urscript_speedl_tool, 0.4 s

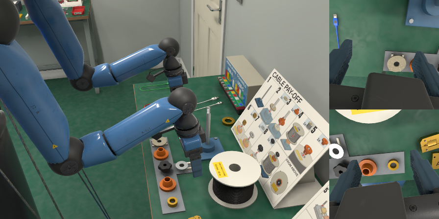R 58 674 742, 13 99 5, 21 2 -98, 77. L 29 675 1089, 14 99 -2, 5 -3 -100, 94. Base. Camera 1630, -2 54 84, 100 4 0

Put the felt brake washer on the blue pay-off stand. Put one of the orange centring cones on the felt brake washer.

speedl(in_tool([-0.068, -0.040, 0.062, 0.08, 0.41, -0.18]), a=5) # right
rq_move(76) # right
speedl(in_tool([-0.078, 0.031, 0.058, -0.11, 0.40, 0.24]), a=5) # left
rq_move(77) # left
set_base([0.000, 0.000, 0.000])
